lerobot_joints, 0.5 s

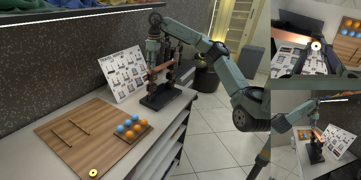R joints 51 114 -70 76 -70 114 -154, 742 -82 264, 0 0 -100, -13 99 0, 27. Torso joints 618. Base. Camera 295 705 625, 50 -71 -50, -81 -59 1
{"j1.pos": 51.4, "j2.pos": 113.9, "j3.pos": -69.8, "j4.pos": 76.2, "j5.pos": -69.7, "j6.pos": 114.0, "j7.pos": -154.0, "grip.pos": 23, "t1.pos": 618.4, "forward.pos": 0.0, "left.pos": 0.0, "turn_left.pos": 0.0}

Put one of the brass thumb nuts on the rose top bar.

{"j1.pos": 51.8, "j2.pos": 113.2, "j3.pos": -70.0, "j4.pos": 77.2, "j5.pos": -69.9, "j6.pos": 113.4, "j7.pos": -153.6, "grip.pos": 14, "t1.pos": 618.4, "forward.pos": 0.0, "left.pos": 0.0, "turn_left.pos": 0.0}
